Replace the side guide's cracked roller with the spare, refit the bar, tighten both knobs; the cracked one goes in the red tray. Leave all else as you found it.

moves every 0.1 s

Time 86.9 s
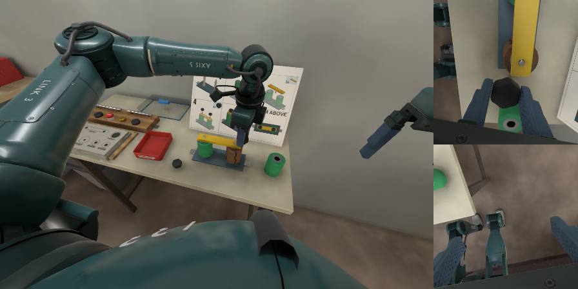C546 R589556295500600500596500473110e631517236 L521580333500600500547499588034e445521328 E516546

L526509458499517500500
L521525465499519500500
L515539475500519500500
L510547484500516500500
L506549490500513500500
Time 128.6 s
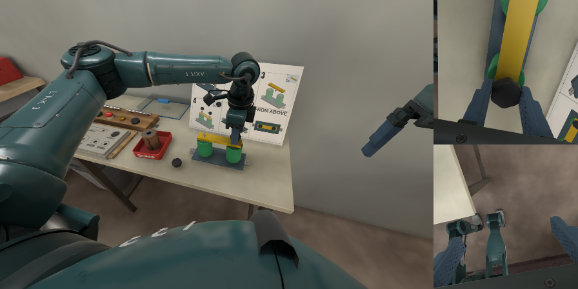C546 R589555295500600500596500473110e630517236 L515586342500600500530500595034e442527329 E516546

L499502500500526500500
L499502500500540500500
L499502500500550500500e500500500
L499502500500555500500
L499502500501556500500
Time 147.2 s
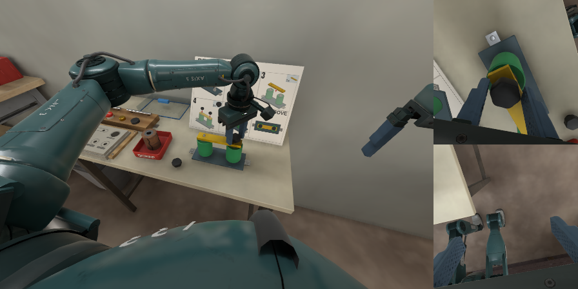C546 R589555295500600500596500473110e630517236 L515587342500600500425500434042e442532330 E516546

L500500500499445500500
L500500500500445500500
L500500500500445500500e501496500
L500500500500444500500
L500500500500444500500
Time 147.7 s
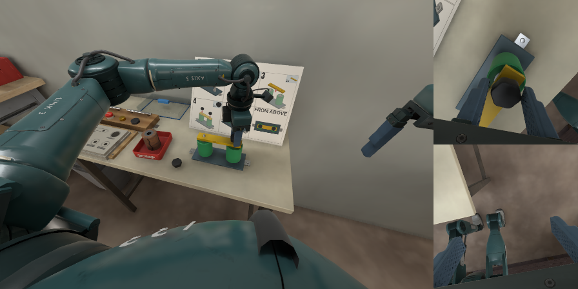C546 R589555295500600500596500473110e630517236 L515587342500600500520500402042e442532330 E516546

L500500500500445500500
L500500500500445500500
L500500500500445500500
L500500500500445500500e498495499
L500500500500444499500
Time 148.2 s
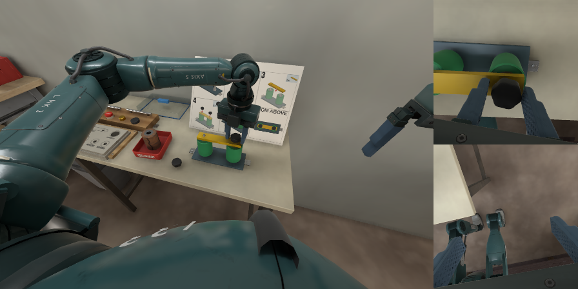C546 R589554295500600500596500473110e630516236 L515586342500600500594500467042e442530330 E516546

L500500500500444499500
L500500500499445500500
L500500500499445500500
L500500500499445500500
L500500500500449500500
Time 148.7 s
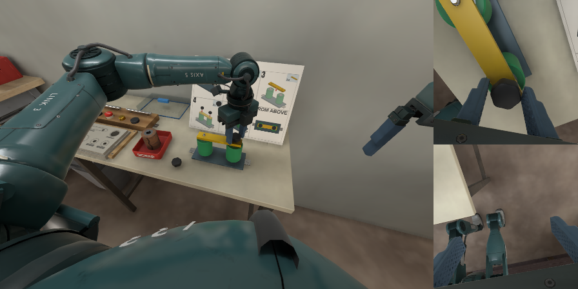C546 R589554295500600500596500473110e630517236 L515586342500600500577500564042e442529329 E516546

L500500500500455500500
L500500500500471500500
L500500500500488500500
hold
L500500500500500500460
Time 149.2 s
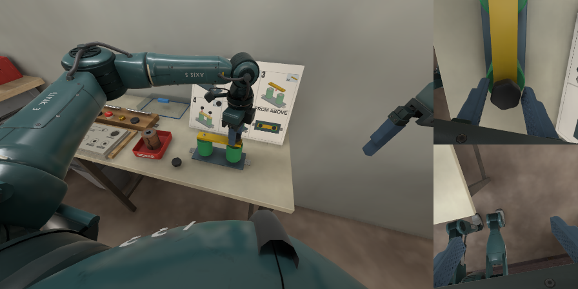C546 R589554295500600500596500473110e630517236 L515586342500600500549500587042e442528329 E516546

L500500500500501500460
L500500500500501500460
hold
L500500500500501500500
L500500500500514500500
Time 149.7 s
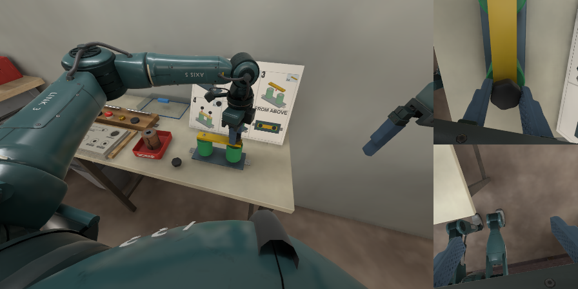C546 R589554295500600500596500473110e630517236 L515586342500600500553500585034e442528329 E516546

L500500500500532500500
L500500500500545500500
L500500500500552500500e500498500
L500500499500555500500
L500500499500555500500
